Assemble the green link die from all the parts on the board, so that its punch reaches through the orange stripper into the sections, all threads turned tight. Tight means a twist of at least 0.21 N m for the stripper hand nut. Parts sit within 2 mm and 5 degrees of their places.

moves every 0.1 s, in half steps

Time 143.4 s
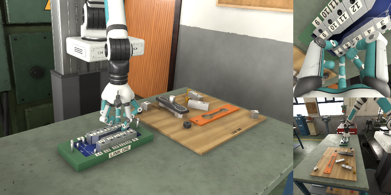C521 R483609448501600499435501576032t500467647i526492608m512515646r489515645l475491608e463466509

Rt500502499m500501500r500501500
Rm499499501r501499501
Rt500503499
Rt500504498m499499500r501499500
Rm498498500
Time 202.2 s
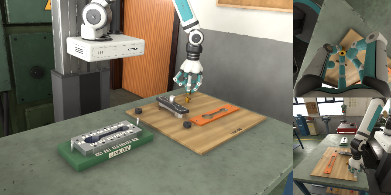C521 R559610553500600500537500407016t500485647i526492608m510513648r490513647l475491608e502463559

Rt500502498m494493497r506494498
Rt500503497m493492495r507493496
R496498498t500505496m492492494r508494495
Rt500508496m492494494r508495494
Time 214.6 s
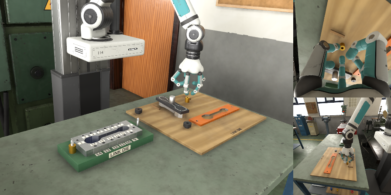C521 R553603526500600500520500402029t500478647i526492608m513519646r487518646l475491608e494460547

hold
R496498498
hold
hold
R496506498
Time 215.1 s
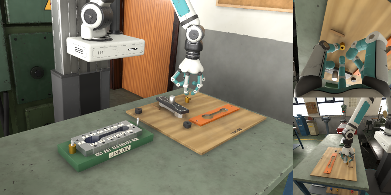C521 R553603526500600500520500402029t500478647i526492608m513519646r487518646l475491608e494460547

R496516498
R498524499
R498526499
R497522501
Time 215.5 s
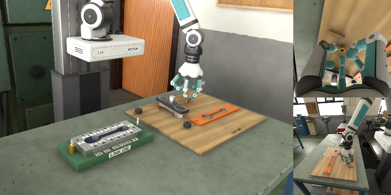C521 R553608526500600500520500402029t500478647i526492608m513519646r487518646l475491608e497462546

R496516500
hold
hold
R497498501
hold
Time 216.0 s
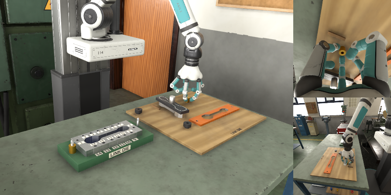C521 R553610526500600500520500402029t500478647i526492608m513519646r487518646l475491608e499463545

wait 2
Rt500508500m496493500r505494500
hold
Rm496494500r504494500
hold
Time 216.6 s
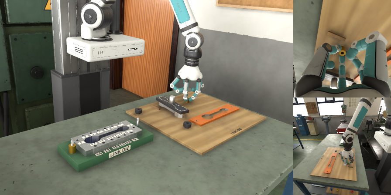C521 R553610526500600500520500402017t500484647i526492608m510514647r490514647l475491608e499463545

Rt500504499m497496499r503495499
Rt500506498m495494498r504494498
Rt500507497m494493497r505492497
R498500499t500509496m493493496r505492496
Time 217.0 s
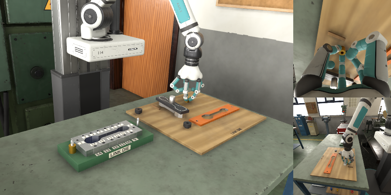C521 R553610526500600500520500402014t500484648i526492608m509512648r491512648l475491608e499463545

Rt500510494m493493495r506492495
Rt500511493m493493494r507492494
hold
hold
R496488500
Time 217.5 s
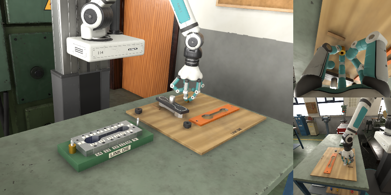C521 R553610526500600500520500402014t500485647i526492608m509512647r491512647l475491608e499464545

R496476500
R495456496
R490438487498498499500
R476426468500494500500
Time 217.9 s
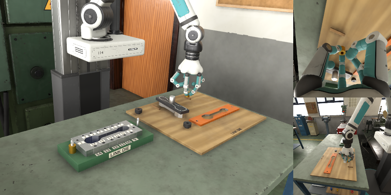C521 R552602524500600500521500402014t500485647i526492608m509512647r491512647l475491608e493459547

R461426449500488500500
R447440430500476500500
R438456416499466502500
R434474408499460502500
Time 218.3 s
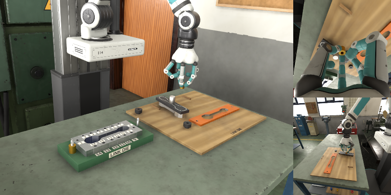C521 R542588510500600500537500407014t500485647i526492608m509512647r491512647l475491608e480452545

R431486406500458500500
R429494405500458500500
R429498405497456501500
R431500406497454501500
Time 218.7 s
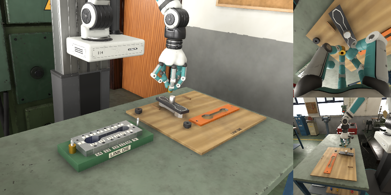C521 R527587489501600500565500424014t500485647i526492608m509512647r491512647l475491608e474452538

R431498406499456502500
R430500404499456502500
R431504404497460501500
R433508407498472499500
